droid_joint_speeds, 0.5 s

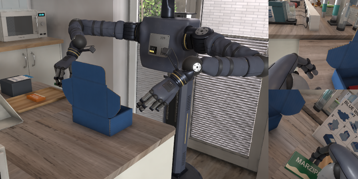R joints 96 63 -103 119 51 -57 63, 547 -232 969, 11 2 -99, 99 13 11, 40, tips 15 18 124, 24 74 126, 6 73 125, -10 43 56, -22 42 51. L joints 60 72 -61 108 74 -42 64, 580 265 1004, 14 -63 -77, -98 -22 0, 26, tips 15 -26 124, 23 -68 125, 6 -67 125, -10 -40 66, -22 -39 59. Torso joints 678. Base. Camera 1328 833 1379, -73 -60 -32, -64 77 2

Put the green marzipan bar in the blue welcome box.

[-0.06, -0.66, 0.10, -0.03, -0.28, -0.37, 0.56, 0.74, 0.000, 0.000, 0.000, 0.000, 0.000, 0.000, 0.000, 0.000, 0.000, 0.000, 0.000, 0.000, 0.000, 0.000, 0.000, 0.00, 0.00, 0.00, 0.00, 0.00, 0.01, 0.00, 0.73, 0.000, 0.000, 0.000, 0.000, 0.000, 0.000, 0.000, 0.000, 0.000, 0.000, 0.000, 0.000, 0.000, 0.000, 0.000, 0.002, 0.000, 0.000, 0.000]
